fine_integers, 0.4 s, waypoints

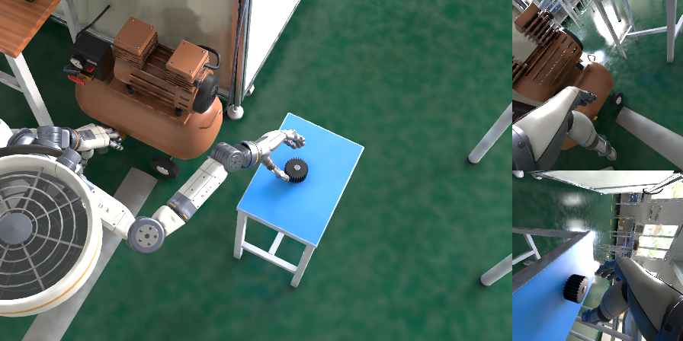R 423 -628 510, 13 -75 -65, 99 17 -1, 80, tips 15 0 125, 21 94 125, 4 95 125, -12 95 122, -28 95 107. L 272 -132 333, 0 0 -100, -87 50 -1, 96, tips 15 12 123, 21 -106 124, 4 -106 125, -13 -107 122, -28 -104 102. Camera -320 -791 2099, 39 13 -91, 44 -90 6
42331,-62812,51009,15334,18269,-7160,7987,1486,-43,12465,2104,9437,12543,402,9451,12540,-1247,9486,12173,-2766,9549,10682,27172,-13221,33283,-15738,27165,-75,9600,1508,1198,12309,2111,-10564,12424,398,-10618,12530,-1255,-10691,12154,-2814,-10436,10223

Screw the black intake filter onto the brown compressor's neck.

42839,-63755,47379,15371,18200,-7298,7531,1490,109,12467,2104,9237,12543,403,9180,12540,-1247,9186,12173,-2766,9350,10782,27168,-13204,33254,-15737,27167,-75,9600,1508,1198,12309,2111,-10564,12424,398,-10618,12530,-1255,-10692,12154,-2814,-10436,10223
